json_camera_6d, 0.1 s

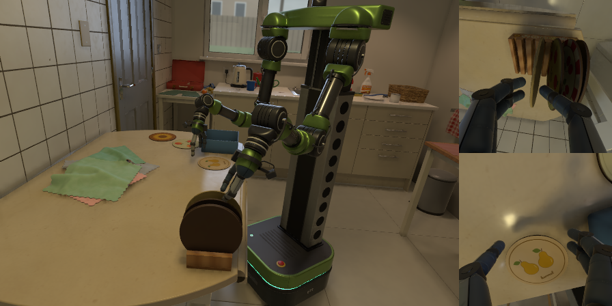R -159 -20 1414, -6 93 37, 29 -34 89, 100, tips 0 -59 146, 12 58 146, -12 59 146. L -7 113 776, -47 77 43, -10 43 -90, 22, tips 0 15 146, 12 -24 147, -12 -24 146. Base. Camera 1342, 6 -93 -36
{"right": {"position": [-0.159, -0.020, 1.414], "rotation": [-0.954, -0.163, 0.251, 0.293, -0.340, 0.893], "gripper": 0.100, "thumb": [0.000, -0.059, 0.146], "index": [0.012, 0.058, 0.146], "middle": [-0.012, 0.059, 0.146]}, "left": {"position": [-0.007, 0.113, 0.776], "rotation": [0.876, 0.465, 0.128, -0.099, 0.434, -0.896], "gripper": 0.022, "thumb": [0.000, 0.015, 0.146], "index": [0.012, -0.024, 0.147], "middle": [-0.012, -0.024, 0.146]}, "base": [0.000, 0.000, 0.000]}

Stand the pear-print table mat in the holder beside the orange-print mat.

{"right": {"position": [-0.159, -0.020, 1.414], "rotation": [-0.954, -0.163, 0.251, 0.293, -0.339, 0.894], "gripper": 0.100, "thumb": [0.000, -0.059, 0.146], "index": [0.012, 0.059, 0.146], "middle": [-0.012, 0.058, 0.147]}, "left": {"position": [-0.007, 0.113, 0.776], "rotation": [0.876, 0.465, 0.128, -0.099, 0.434, -0.896], "gripper": 0.018, "thumb": [0.000, 0.013, 0.145], "index": [0.012, -0.023, 0.147], "middle": [-0.012, -0.023, 0.146]}, "base": [0.000, 0.000, 0.000]}
